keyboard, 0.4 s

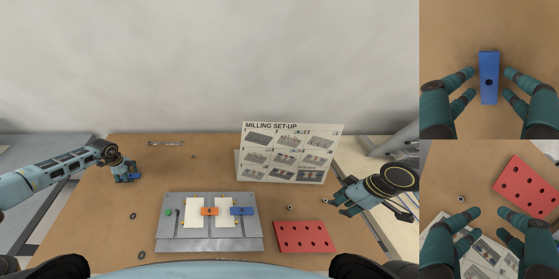R 449 509 143, 0 100 0, -82 0 -57, 22, tips 19 -19 131, 19 19 131, -19 19 131, -19 -19 131. L -399 648 315, 0 100 0, -4 0 100, 40, tips 19 28 130, 19 -28 131, -19 -28 131, -19 29 131. Base. Head 0 50. Camera 668, 0 76 65, 100 0 0

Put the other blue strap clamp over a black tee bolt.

L> d1 f1 w1
